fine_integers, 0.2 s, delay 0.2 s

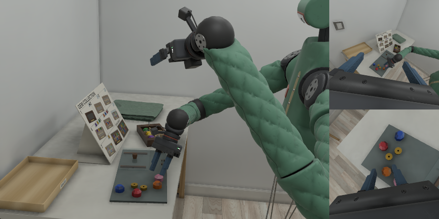R 643 180 83, 30 39 -87, 80 -60 0, 44. L 572 468 568, 50 -76 -41, -83 -56 2, 110. Base. Camera 477 1512 758, 10 -95 -30, -99 -12 3
64342,17979,8341,-25393,-12616,-6758,4382,57190,46762,56758,20169,-10514,12792,11000,0,0,0

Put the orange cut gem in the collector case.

64325,17958,7518,-25380,-12597,-6787,4382,57186,46791,56750,20166,-10513,12799,11000,6,3,2
